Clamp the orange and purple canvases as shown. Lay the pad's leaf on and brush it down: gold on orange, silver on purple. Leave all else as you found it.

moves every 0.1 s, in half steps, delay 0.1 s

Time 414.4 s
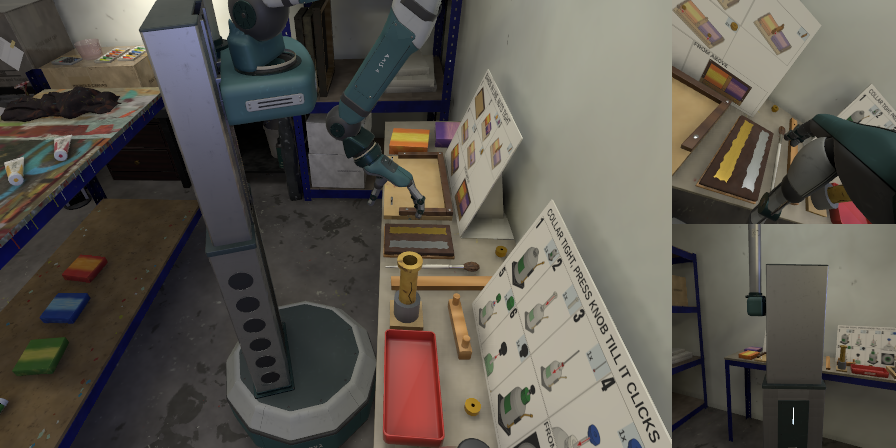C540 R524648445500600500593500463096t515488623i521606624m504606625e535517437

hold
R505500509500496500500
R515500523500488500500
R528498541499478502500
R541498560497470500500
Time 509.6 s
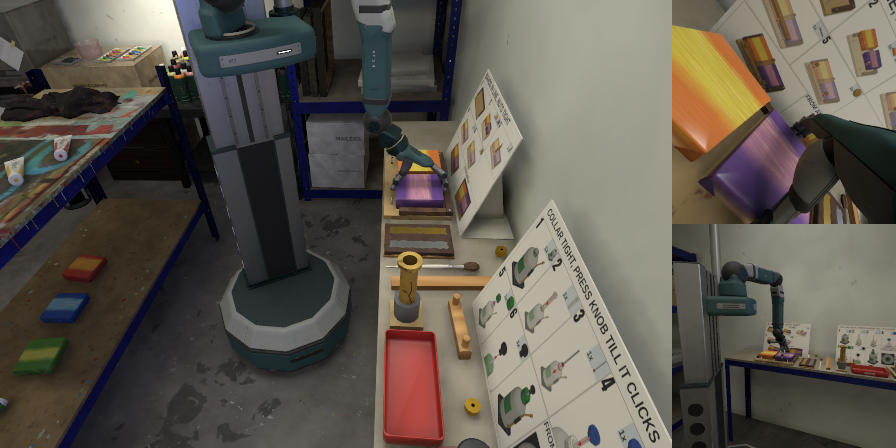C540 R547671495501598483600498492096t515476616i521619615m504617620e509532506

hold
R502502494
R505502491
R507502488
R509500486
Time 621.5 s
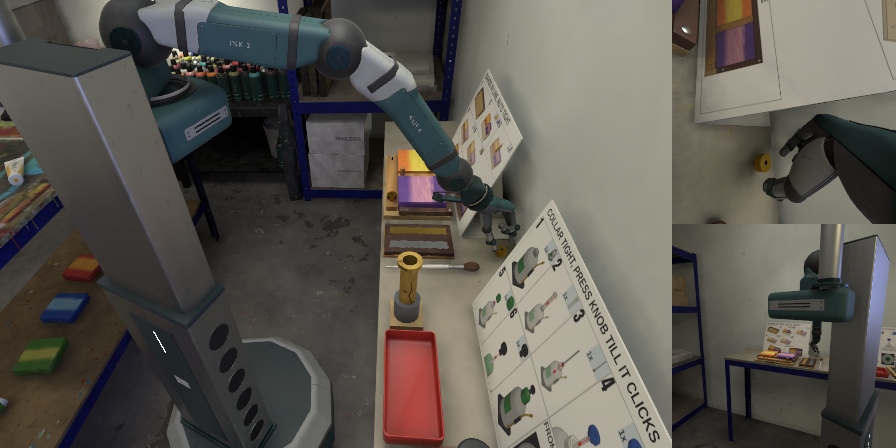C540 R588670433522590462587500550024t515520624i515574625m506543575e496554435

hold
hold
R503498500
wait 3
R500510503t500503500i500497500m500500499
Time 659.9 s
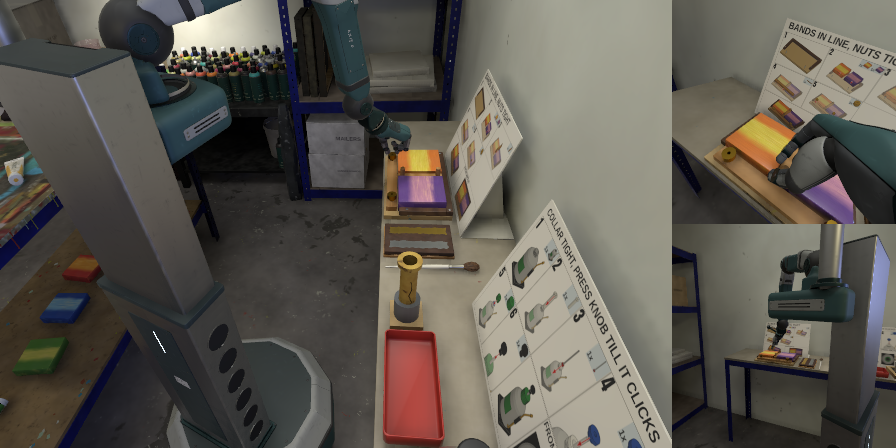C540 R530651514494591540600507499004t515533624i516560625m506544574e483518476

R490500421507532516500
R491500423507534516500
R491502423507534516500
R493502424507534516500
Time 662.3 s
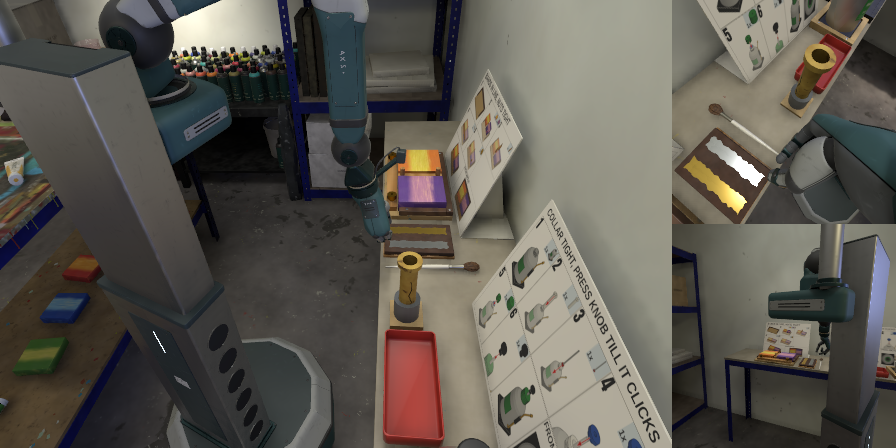C540 R519651428531577556497560420004t515533624i516560625m506544574e489507424

R490500434505536509500
R490500437506534508500
R493500450505528507500
R494500464503520505500
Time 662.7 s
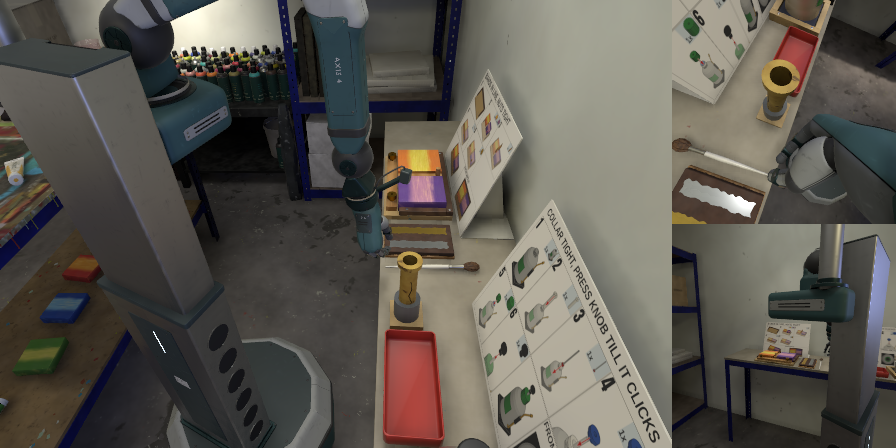C540 R517651415541576550473562426004t515533624i516560625m506544574e487506415

R497500479
R499500492500504500500
hold
hold
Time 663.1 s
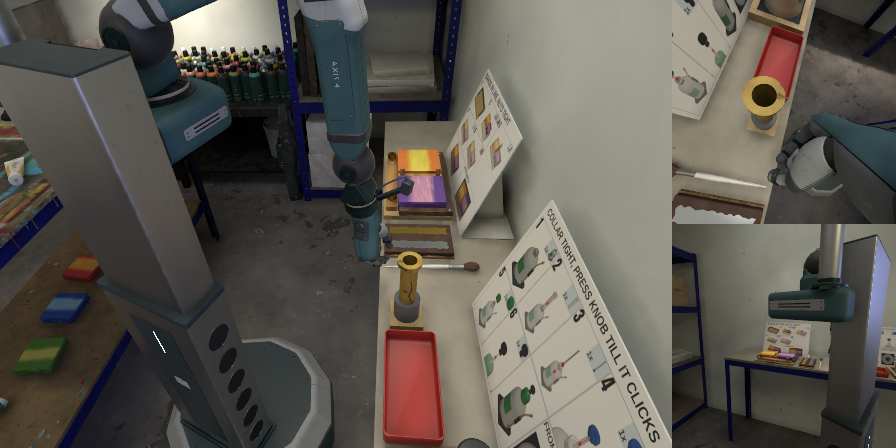C540 R516651410544577547465563430004t515533624i516560625m506544574e486506412

B501500501
B506500505
B517500513
R500500503 B530501523
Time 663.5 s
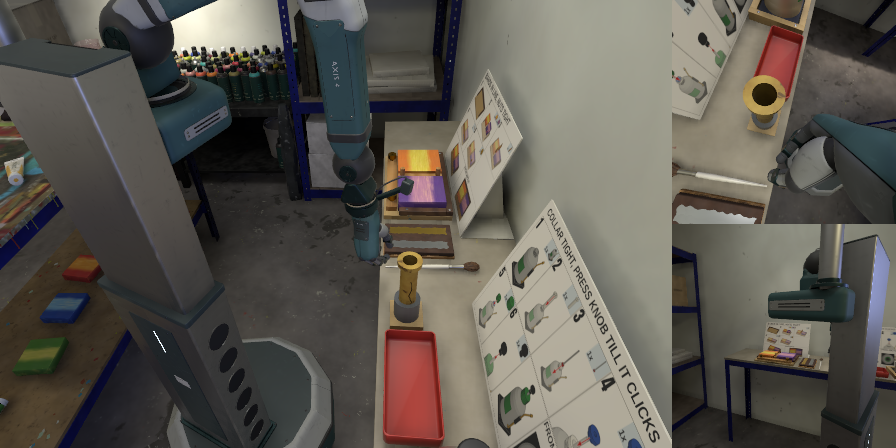C540 R517651411544577547466563430004t515533624i516560625m506544574e486506413

B542501532
B551502539
R500500503 B559502544
B564503549
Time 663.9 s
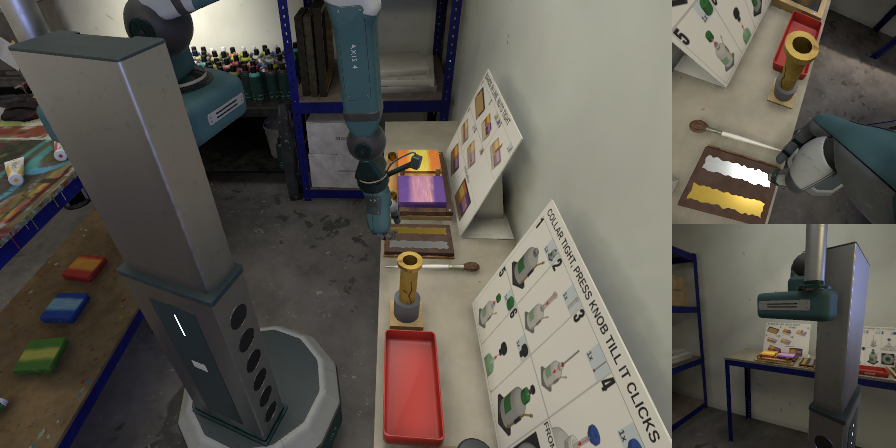C540 R524651435539577551472563427004t515533624i516560625m506544574e494506434

B567503551
B568503552
B566503548
B561503546
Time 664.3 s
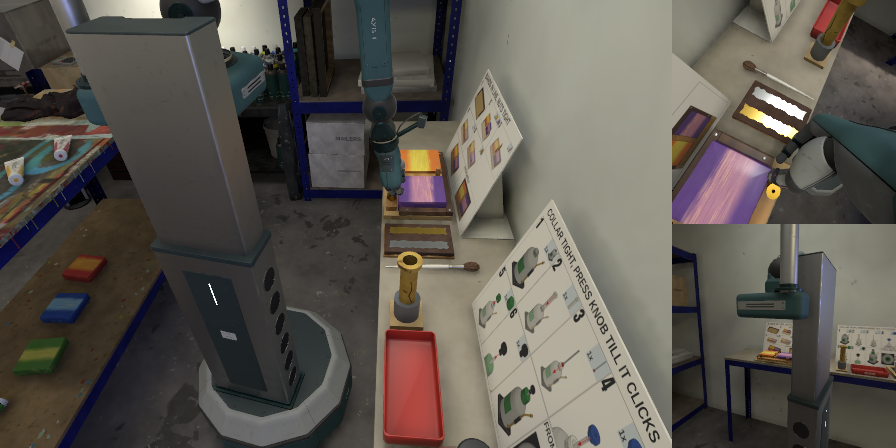C540 R532651477532577556482563424004t515533624i516560625m506544574e502506472

B553502540
B544502532
B533501524
B521501515
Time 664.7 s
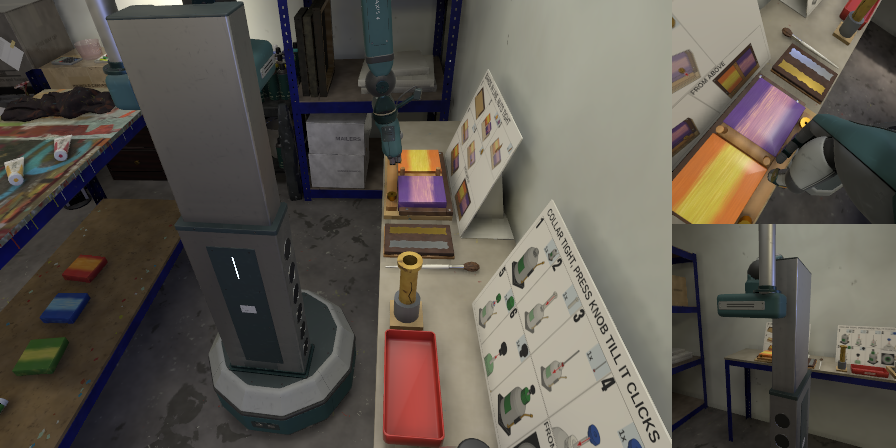C540 R534651513525577559492563422004t515533624i516560625m506544574e505506504

R499498494
B504500496
B505500486
B511500476
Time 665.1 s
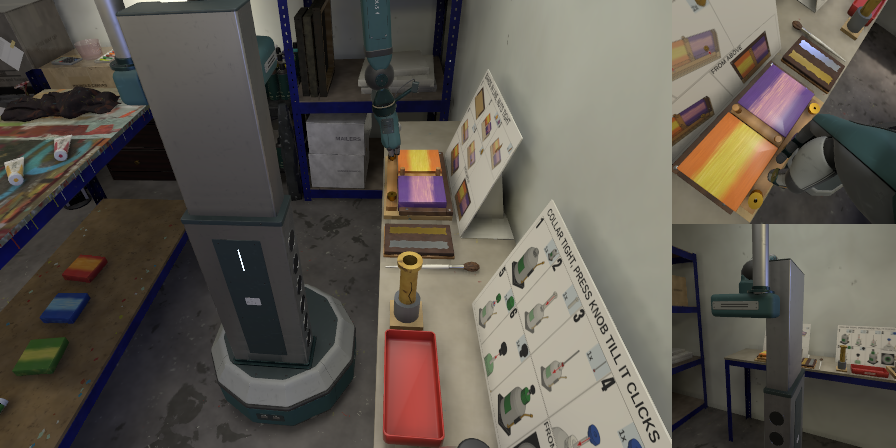C540 R534651520523577560493563422004t515533624i516560625m506544574e505506511

B515500466
B520500456
R501500498 B523499446
B527499438
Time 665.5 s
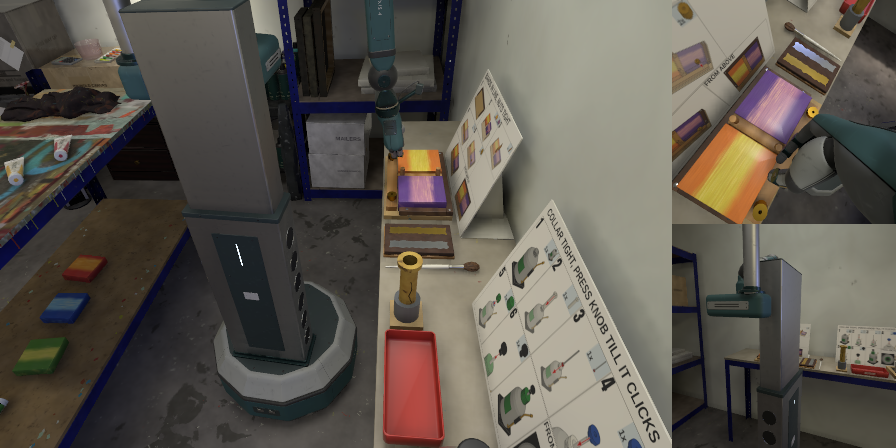C540 R537651516529577558487563423004t515533624i516560625m506544574e507506510

B530498431
R500500500 B533498426
B535498420
B536497418
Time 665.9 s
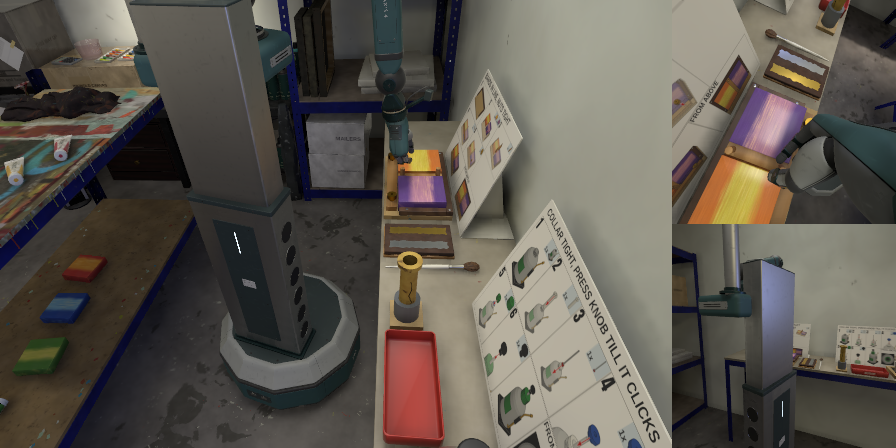C540 R542651507539577551472563427004t515533624i516560625m506544574e512506506

B537497414
B539497412
B539497414
B538497414
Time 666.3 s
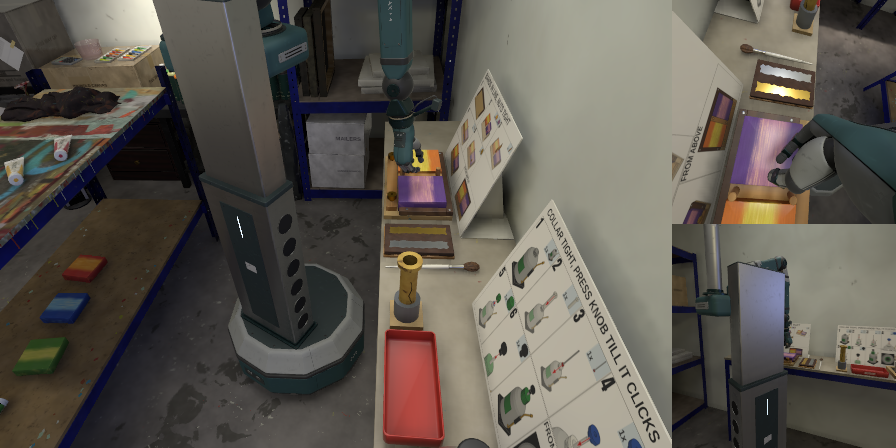C540 R546651493550577541456563436004t515533624i516560625m506544574e516506500

B537497416
B535497420
B533497426
B531497432
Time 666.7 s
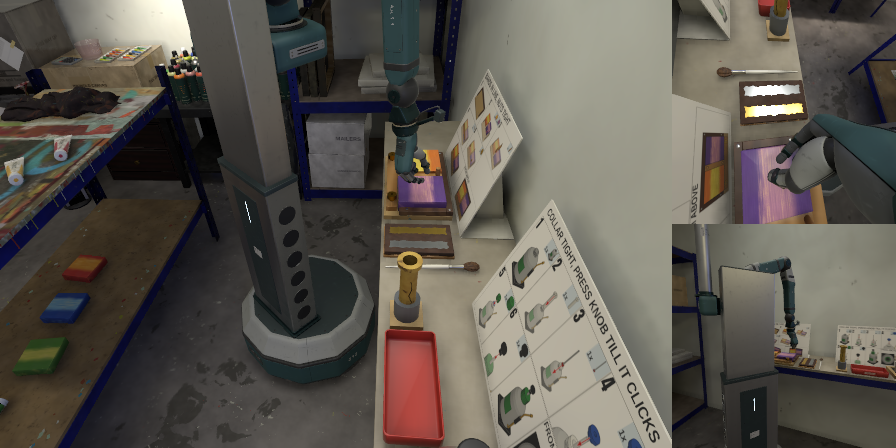C540 R547651479558577527442563448004t515533624i516560625m506544574e519506493

B528498440
B525498448
R500500500 B521498456
B516499464
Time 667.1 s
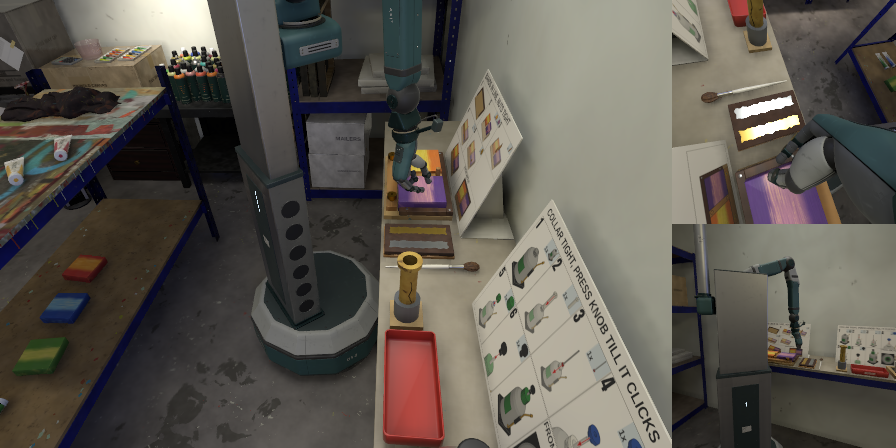C540 R545651469562577516433563459004t515533624i516560625m506544574e521506487

R500500500 B512499474
B508499483
R502500501
hold
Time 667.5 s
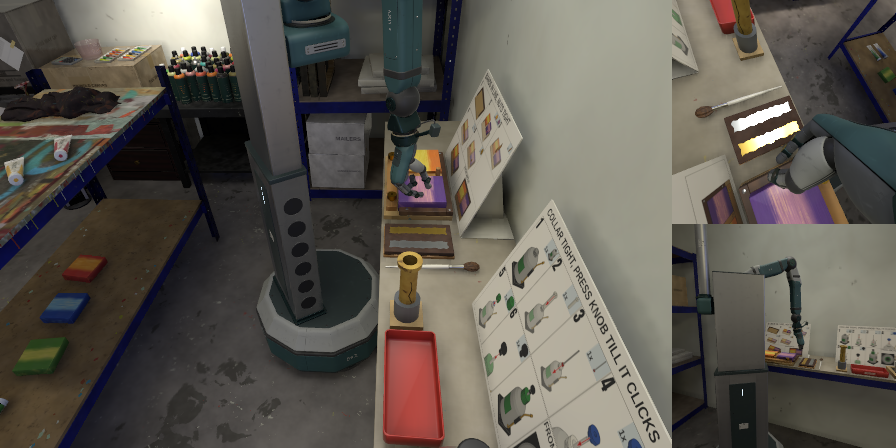C540 R544651465563577511430563465004t515533624i516560625m506544574e521506485

hold
hold
hold
R495506496502506501500 B500500500
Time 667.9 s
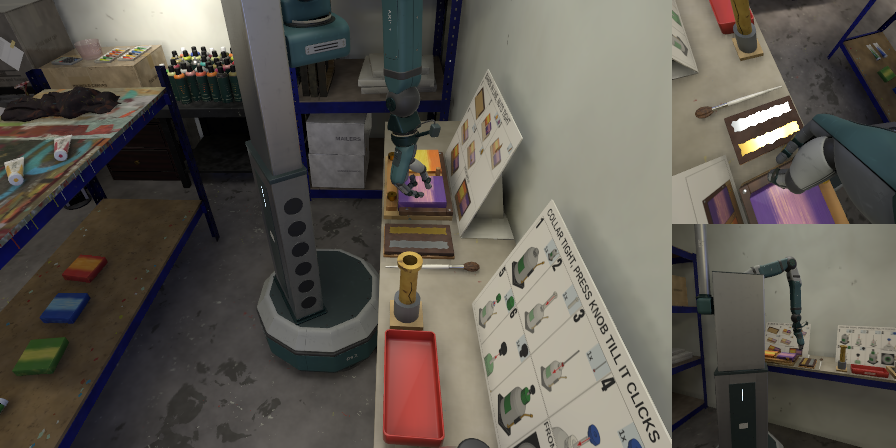C540 R544651465563577511430563465004t515533624i516560625m506544574e521506485

R486514491504514501500
R477524486507522504500
R470530483510528503500
R467532480510532503500
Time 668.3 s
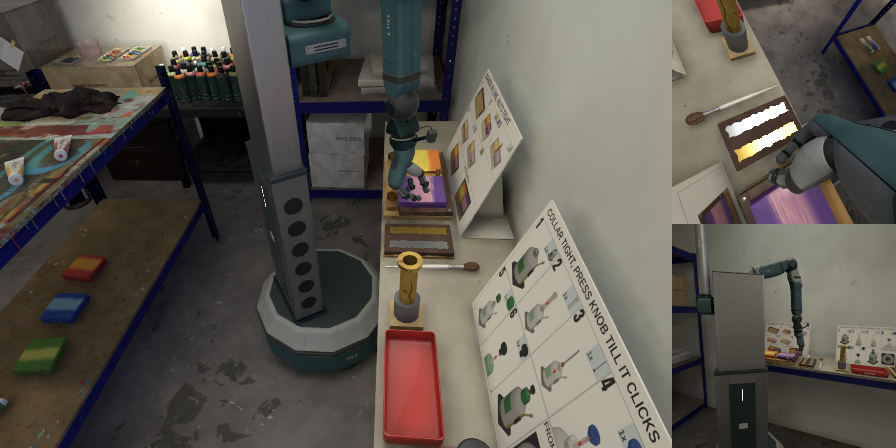C540 R542654463563577508427563473004t515533624i516560625m506544574e521509483

R468532479510534503500
R468532479509532505500
R471532481509530505500
R476526485507524504500
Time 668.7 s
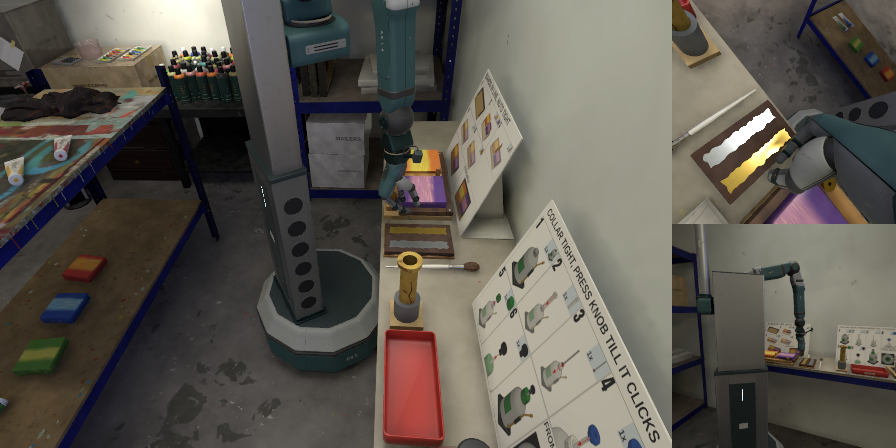C540 R536661459562579499421562495004t515533624i516560625m506544574e518515478

R483518489506518502500
R491508495
hold
R500500500
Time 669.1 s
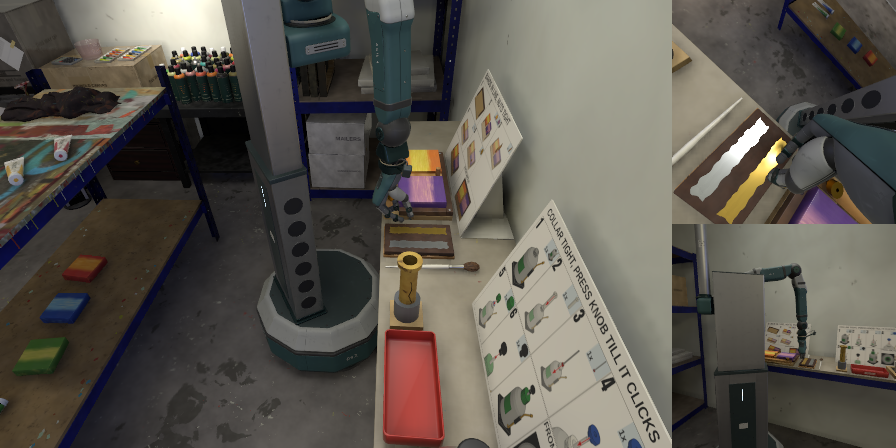C540 R532665456560580494420560509004t515533624i516560625m506544574e516519476

hold
R500502500
R499512502500496500500
R499524502500492500500
R499528502500492500500
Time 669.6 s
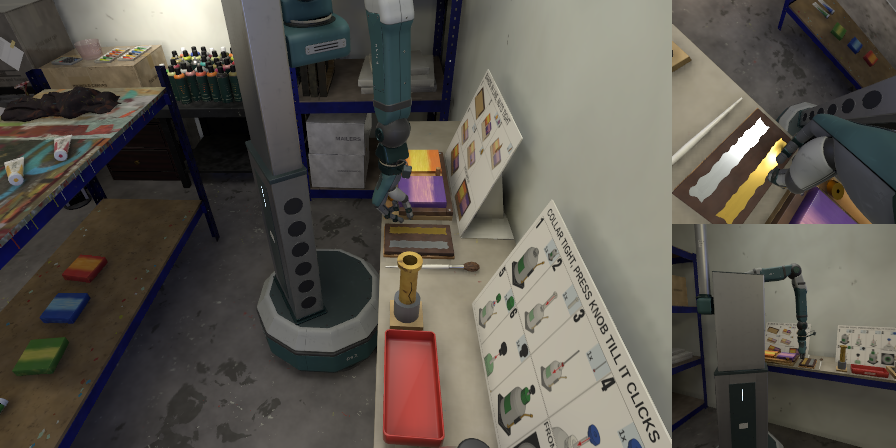C540 R532666456560580495420560508004t515533624i516560625m506544574e516520476

R499526502500494500500
R499522502
R499516502
R494508501
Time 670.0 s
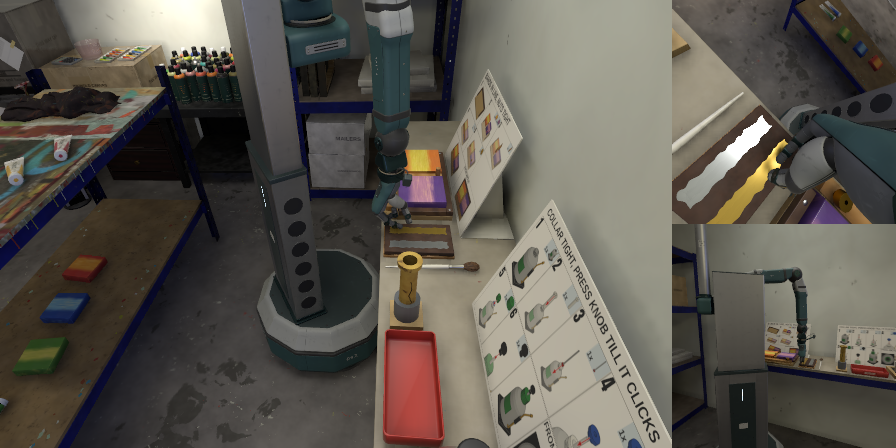C540 R531671457560580497420560504004t515533624i516560625m506544574e516525474

R487504503500502500500
R482502503500504500500i499503501
R480502502500506500500
R480500502i499505501
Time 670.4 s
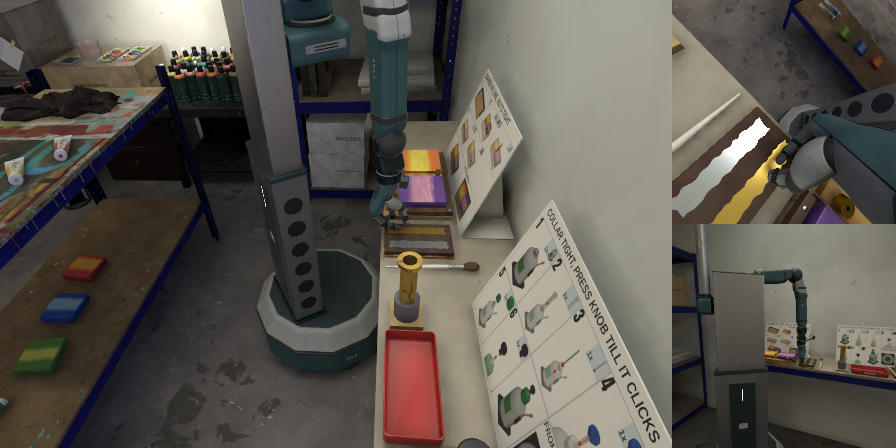C540 R529672457560580497420560505003t515533624i516557625m506544574e515526474

R482502503500504500500
R483502502500504500500i499506501
R483500502500504500500t500497500i498510502
R486490501500504500500i498512502
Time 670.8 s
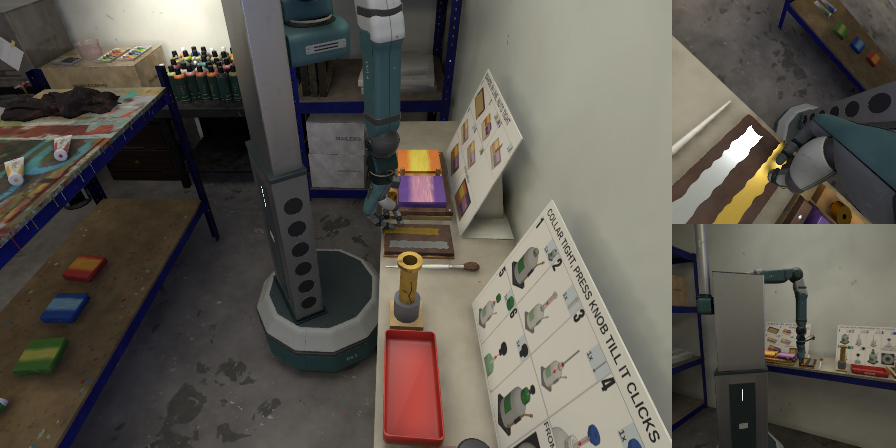C540 R526672457560580494420560508003t515533624i516557624m506544574e512526473

R487484503500504500500i498513502
R476490504500506500500
R463498503500510500500i499506500
R459502505500510500500i500500499
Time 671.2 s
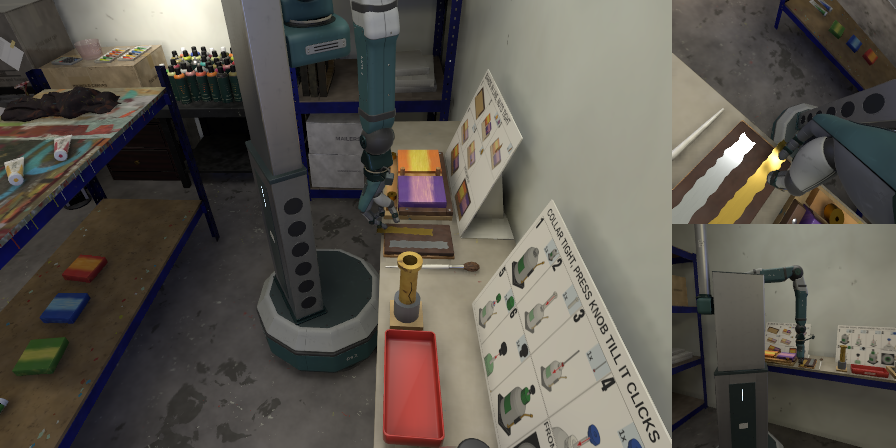C540 R522670457560580492421560510011t515530624i514568626m506544574e510523472

R466502503500508500500i501495499
R480500502i501494500
R493500502500502500500
Ri500498500
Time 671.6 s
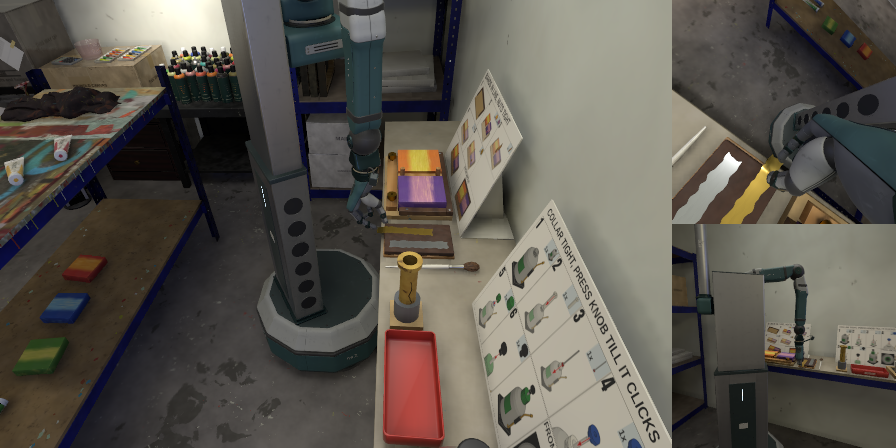C540 R515670458559580489421560515010t515530624i515566626m506544574e505523470

hold
R500502500
R496508502500496500500
R493516502500494500500
R493520502500494500500
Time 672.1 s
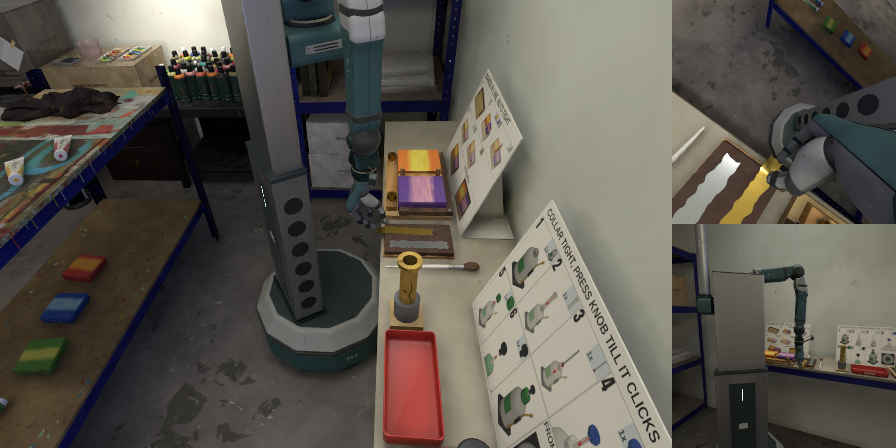C540 R515671458559580489421560514009t515530625i515564626m506544574e505524470

R499522502
R506516499
R510510498500498500500
R513504497
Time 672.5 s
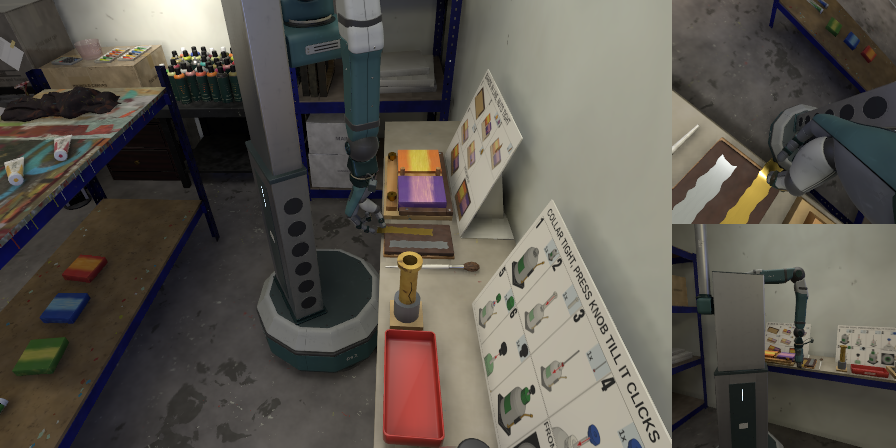C540 R515675458560580491421560512009t515530625i515564626m506544574e505528469

R513502497500496500500
R508500499
hold
hold
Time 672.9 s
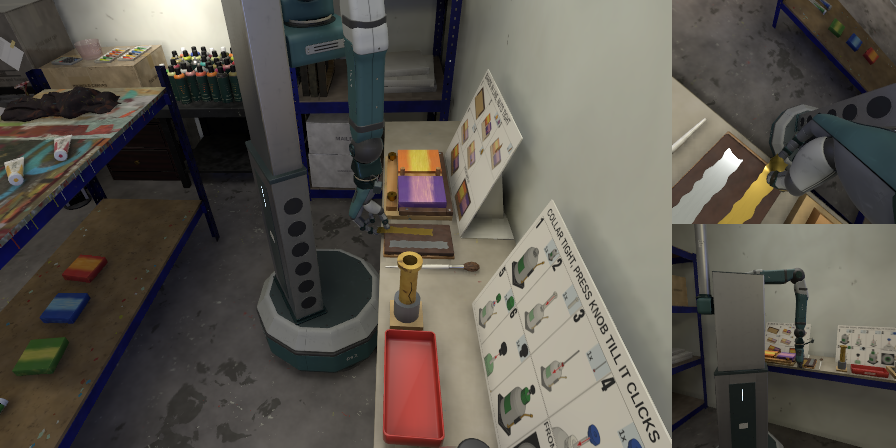C540 R517676458560580492421560510009t515530625i515564626m506544574e506528469

hold
R500496500t500505500i500494500
R500494500
R497496500t500505500i501494500
R497496500t500505500i501494500
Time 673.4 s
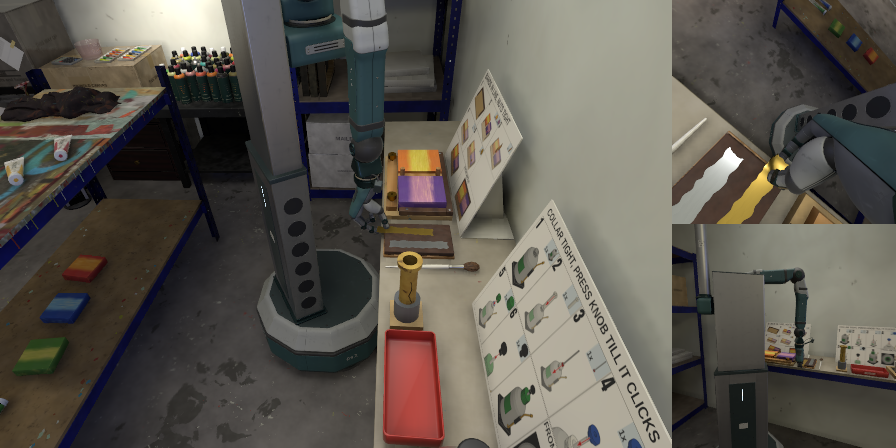C540 R517675458560580492421560510004t515533625i515560626m506544574e506528470

R497496500500502500500t500505500i501494500
Rt500505500i501494500
Rt500505500i501495499
Rt500501499i500497499
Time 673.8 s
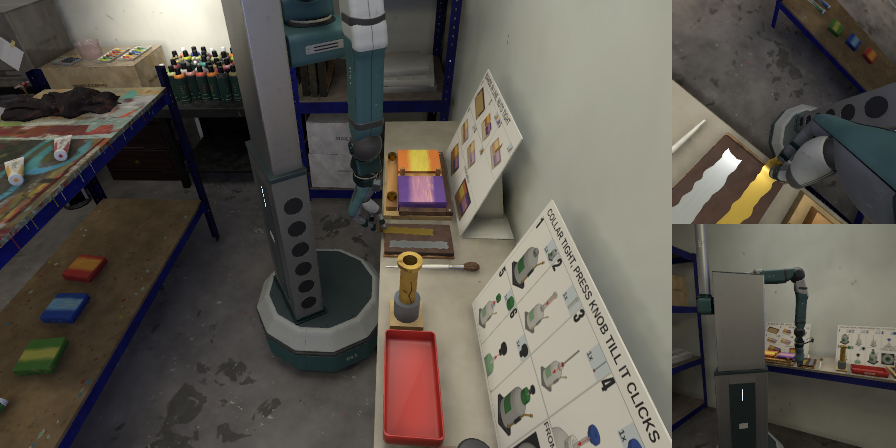C540 R516675458560580492421560511000t515539625i517554626m506544574e506527470

Rt500503499i500496499m500500499
Rt500504499
hold
R500498500m500500499
R503488500
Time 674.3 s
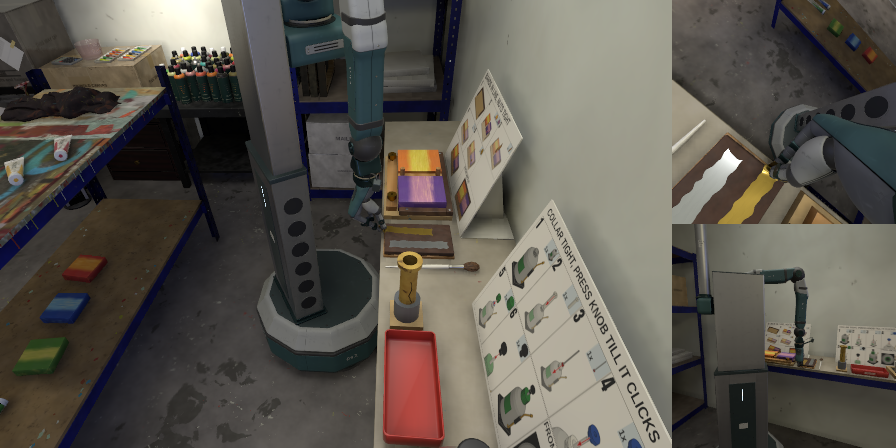C540 R516674458560580492421560511000t515539625i517552626m506544573e506527470

R503476500500498500500
R506470499
R507466501500498500500
R510460498500498500500
